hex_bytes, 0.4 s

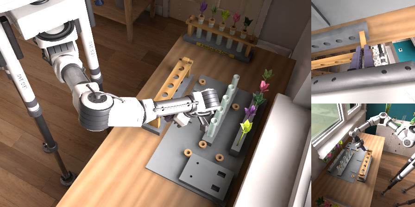R 63 979 668, -52 82 26, -45 -1 -89, 7. Base. Camera 1880, 1 80 60, 100 -1 0

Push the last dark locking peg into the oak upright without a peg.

74B7FC87F800800800FFF800800800
